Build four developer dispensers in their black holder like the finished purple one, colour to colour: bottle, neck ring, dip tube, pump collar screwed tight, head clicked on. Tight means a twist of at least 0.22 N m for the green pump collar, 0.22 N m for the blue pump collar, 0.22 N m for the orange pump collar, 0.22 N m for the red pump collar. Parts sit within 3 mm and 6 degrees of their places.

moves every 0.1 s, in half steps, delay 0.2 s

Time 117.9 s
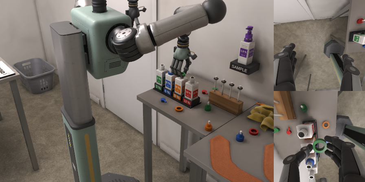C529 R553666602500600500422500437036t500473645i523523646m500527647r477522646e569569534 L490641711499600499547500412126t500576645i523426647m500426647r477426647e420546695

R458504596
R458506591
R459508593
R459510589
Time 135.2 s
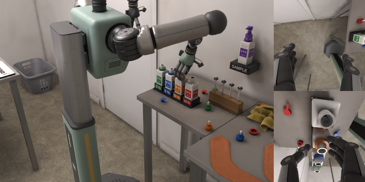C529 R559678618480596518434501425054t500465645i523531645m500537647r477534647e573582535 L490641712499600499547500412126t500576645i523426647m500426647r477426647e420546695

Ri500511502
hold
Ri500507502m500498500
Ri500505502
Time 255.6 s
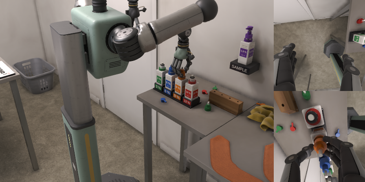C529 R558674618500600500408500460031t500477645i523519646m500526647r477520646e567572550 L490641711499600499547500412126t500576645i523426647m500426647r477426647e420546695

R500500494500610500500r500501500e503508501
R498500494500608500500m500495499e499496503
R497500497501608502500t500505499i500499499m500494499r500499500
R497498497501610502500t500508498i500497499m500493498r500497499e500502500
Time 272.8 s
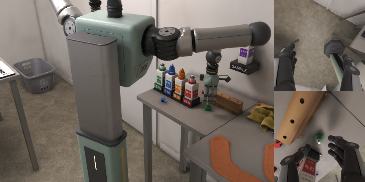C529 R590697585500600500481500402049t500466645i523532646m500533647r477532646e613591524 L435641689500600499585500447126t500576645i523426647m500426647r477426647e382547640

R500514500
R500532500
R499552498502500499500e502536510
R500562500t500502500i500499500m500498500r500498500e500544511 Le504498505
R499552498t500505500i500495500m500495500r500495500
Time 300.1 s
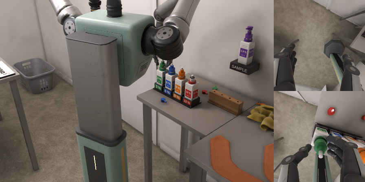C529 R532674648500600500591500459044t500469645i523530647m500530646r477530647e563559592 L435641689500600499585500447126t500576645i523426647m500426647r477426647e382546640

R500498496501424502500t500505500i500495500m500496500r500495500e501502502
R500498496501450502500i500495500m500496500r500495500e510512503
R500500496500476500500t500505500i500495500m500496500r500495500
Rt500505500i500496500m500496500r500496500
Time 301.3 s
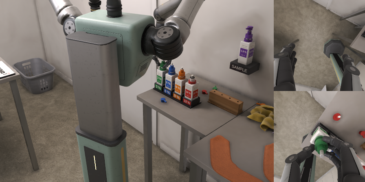C529 R532674648500600500596500472029t500481643i523517645m500528647r477514644e566563592 L435641689500600499585500447126t500576645i523426647m500426647r477426647e382546640

R501498497500610500500t500516494m500480495r500499500
R501498497500612500500t500514495i500493498m500481495
R501500497500612500500t500517494i500493498m500480495e510530505
R501500497500610500500
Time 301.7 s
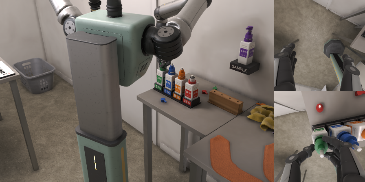C529 R533674649500600500543500410029t500481644i523516645m500527647r477510643e571570593 L435641689500600499585500447126t500576645i523426647m500426647r477426647e382547640

R501498497500612500500t500516494m500481495
R501498497501610502500t500518493i500491498m500479494r500498500e504510500
R501500497501610502500t500515494i500492498m500480494r500499500e500502500
R502498495500612500500t500513495i500494498m500481495r500501500e496498501
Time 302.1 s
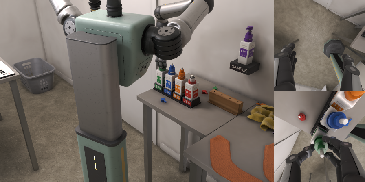C529 R533674649500600500462500407029t500481644i523517645m500528647r477510643e574576593 L435641689500600499585500447126t500576645i523426647m500426647r477426647e382546640

R500498496500610500500t500515494i500493497m500480494r500501500e499504503
R500500496500610500500t500518493i500492497m500479494r500499500e497502503
R500500496500610500500e499506503
R500498496500610500500i500491497m500478494e496498501
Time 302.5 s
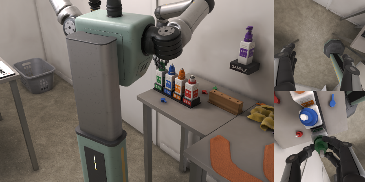C529 R533675648500600500406500466029t500481644i523516646m500527647r477510643e574576593 L434641689500600499585500447126t500576645i523426647m500426647r477426647e382546640

R500500496500612500500e498500501
R499500496500606500500e498500501
R499500496501598502500e497504503
R499500496501588502500t500516494i500493498m500480494
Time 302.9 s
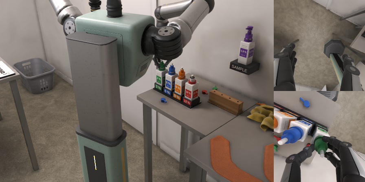C529 R533675648501600500412501547029t500481644i523516645m500527647r477508643e574576593 L435641689500600499585500447126t500576645i523426647m500426647r477426647e382547640

R500500496500574500500t500513495i500494498m500481494r500502500e499504503
R500500496500564500500t500515495i500493498m500480494r500501500e493492503
R499498498500556500500t500517493m500479493r500499499
R499498498500550500500t500518493i500494498m500478493
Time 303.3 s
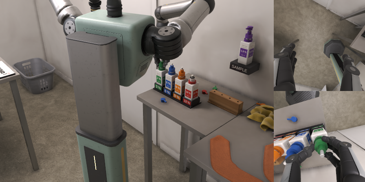C529 R533675648500600500455500589029t500481644i523515645m500527647r477509643e575577593 L435641689500600499585500447126t500576645i523426647m500426647r477426647e382546640

R501498497500540500500i500496498r500497499
R503498497500532500500
R501498497500526500500i500498499m500477493
R499498498500518500500
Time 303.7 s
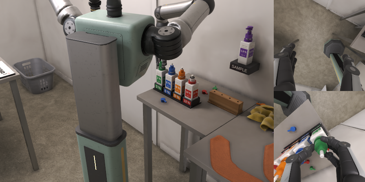C529 R533675648500600500487500599029t500480644i523512645m500528647r477509643e575578593 L435641689500600499585500447126t500576645i523426647m500426647r477426647e382546640

hold
hold
hold
R501498497500518500500t500523490i500498499m500473491r500496499
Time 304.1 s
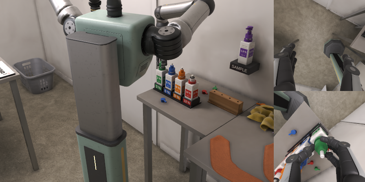C529 R533675648500600500496500600030t500481644i523511644m500528647r477509643e575579593 L435641689500600499585500447126t500576645i523426647m500426647r477426647e382546640

R501498497501536502500t500524489i500497499m500473490r500496498e497490499
R501498497503554501500t500525489i500497499m500472490r500494498e496486500
R499498498500564500500m500471490r500492497
R499498496500552500500i500501500
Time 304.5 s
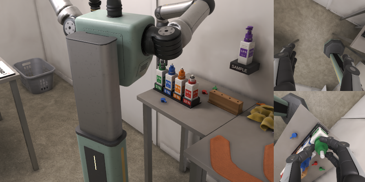C529 R533675648500600500513500599028t500482644i523508644m500528647r477510644e575578593 L435641689500600499585500447126t500576645i523426647m500426647r477426647e382546640

R501498497500534500500
hold
R501498497500508500500t500523489i500504502m500469489r500491496
hold
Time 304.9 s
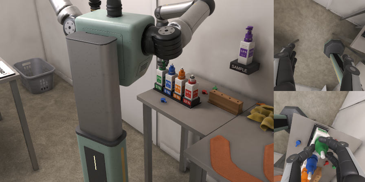C529 R532675648500600500543500590029t500482644i523506643m500529648r477510644e575579593 L435641689500600499585500447126t500576645i523426647m500426647r477426647e382546640

hold
Rt500518493i500503501m500476493r500493497
Rt500506498i500501500m500492498r500498499
Rt500499500m500500501r500501500
Rm500501500
Rt500499500i500502500
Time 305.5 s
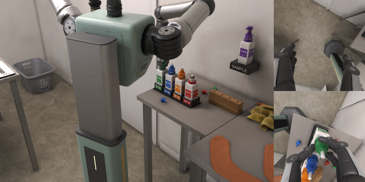C529 R532675648500600500544500590030t500482644i523506643m500530648r477511644e575579593 L435641689500600499585500447126t500576645i523426647m500426647r477426647e382546640

Ri500503500m500500499r500500499
Rt500497500i500506501m500502500r500502500
Rt500492500i500515502m500505499r500510501
Rt500489500i500526503m500508499r500518502
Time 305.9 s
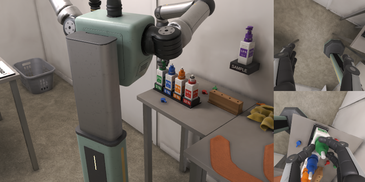C529 R533675648500600500545500589034t500480644i523506643m500532648r477513644e575579593 L435641689500600499585500447126t500576645i523426647m500426647r477426647e382546640

Rt500488500i500533502m500510498r500524501
Ri500531501m500507498r500522501
Ri500514501m500502500r500511501
Ri500498501m500497500r500499500
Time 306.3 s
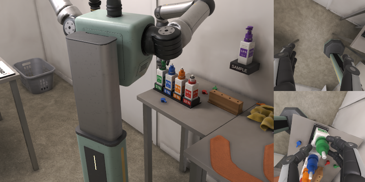C529 R532675648500600500545500589054t500470644i523532646m500541647r477532646e575579593 L434641689500600499585500447126t500576645i523426647m500426647r477426647e382546640

Ri500492501m500495500r500495500
Rm500495500r500495500
Ri500496500m500496500
Rm500496500
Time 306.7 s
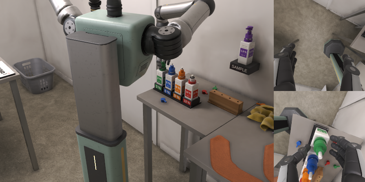C529 R533675648500600500545500589056t500466644i523536646m500540646r477535646e575579593 L435641689500600499585500447126t500576645i523426647m500426647r477426647e382546640

R501496497
R501486497m500497500
R501472497500498500500i500498500m500499500r500499500
R506450500500488500500i500500501r500501500e495468493
R511440502500474500500t500505500i500498500m500498500r500498500e489442487
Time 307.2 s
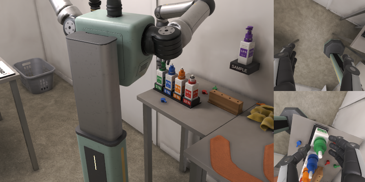C529 R533674648500600500545500589052t500466644i523534646m500536646r477533646e575578593 L435641689500600499585500447126t500576645i523426647m500426647r477426647e382546640

R523458508500450500500t500500501i500499500m500499500r500499500e485442489
R534484515500428500500t500501500e487464494
R541498518500418500500t500498500m500498500e490480497
R541504518500418500500t500499500e496494500
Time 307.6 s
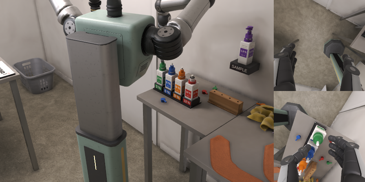C529 R535664649500600500526500597049t500468645i523532647m500534646r477533646e574568590 L434641689500600499585500447126t500576645i523426647m500426647r477426647e382546640

R539514517500416500500
R538528515500416500500
R538548515502416499500
R538566515503418501500
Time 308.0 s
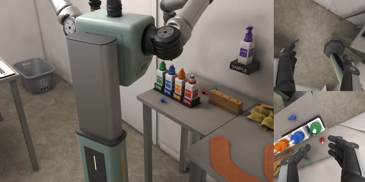C529 R544665654500600500465500594048t500467645i523532647m500533646r477532646e573566590 L435641689500600499585500447126t500576645i523426647m500426647r477426647e382546640

R539582517500416500500
R539586517500418500500e495564526
R534584517502424499500e505578519
R533576513502434499500e504576516
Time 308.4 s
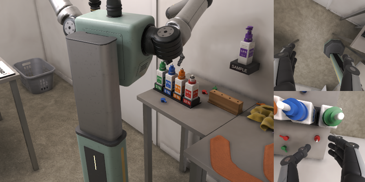C529 R552679658500600499416500555048t500467645i523532647m500533646r477532646e571571593 L435641689500600499585500447126t500576645i523426647m500426647r477426647e382546640

R524554508502450499500e502558510
R514532503502470499500e498540507
R506514500502486499500e496522506
Re495510504
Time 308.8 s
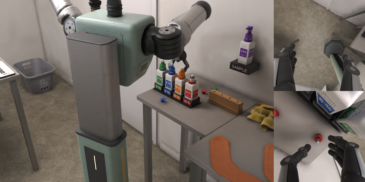C529 R559695662500600500400500508048t500467645i523532647m500533646r477532646e572586597 L435641689500600499585500447126t500576645i523426647m500426647r477426647e382546640

hold
R500498496500500500500
R501498497
R500512496
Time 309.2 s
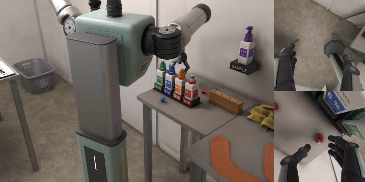C529 R560698662500600500400500502048t500467645i523532647m500533646r477532646e572589597 L434641689500600499585500447126t500576645i523426647m500426647r477426647e382547640

R500530496
R500550496
R501562497t500501500i500498500m500499500r500499500
R501552497t500505500i500495500m500495500r500495500
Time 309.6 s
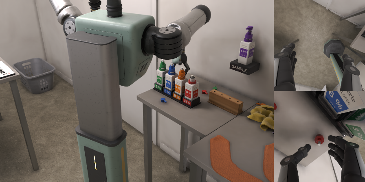C529 R560701662500600500400500502048t500467645i523532647m500533646r477532646e572591597 L435641689500600499585500447126t500576645i523426647m500426647r477426647e382546640

R501532497t500508500i500491500m500492500r500492500
R500514496t500505500i500495500m500490500r500490500
Rt500505500i500495500m500495500r500496500
Rt500505500i500496500m500496500r500496500
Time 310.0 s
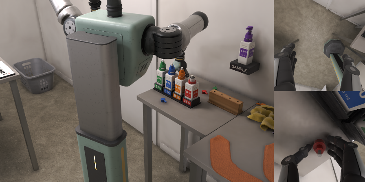C529 R560712662500600500400500502041t500470645i523528647m500529646r477529646e570599599 L435641689500600499585500447126t500576645i523426647m500426647r477426647e382546640

Rt500506499r500499500
Rt500513496i500493498m500494498r500495499
Rt500519493i500491497m500489497r500491498
Rm500488496
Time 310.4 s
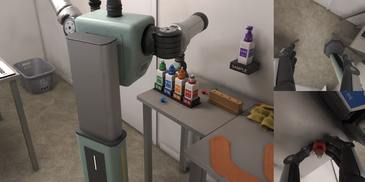C529 R560712662500600500400500502032t500475645i523523647m500524647r477523646e570599599 L435641689500600499585500447126t500576645i523426647m500426647r477426647e382546640

Rt500514495i500494498m500484495r500493498
R501492497t500509497i500498500m500486497r500497499
R501482497t500506499i500501501m500487498r500499500
R501468497t500504500i500503502m500489498r500502501
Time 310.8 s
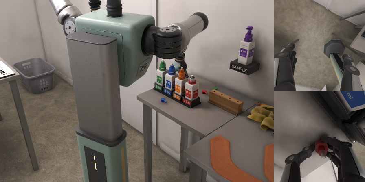C529 R560712662500600500400500502029t500481643i523514644m500528647r477516645e570599599 L435641689500600499585500447126t500576645i523426647m500426647r477426647e382546640

R501460497t500502500i500503501m500490498r500503501
R499464496t500501500i500503501m500491498r500504501
R499476496t500501500i500503501m500492498
Rt500500499i500503501m500493498
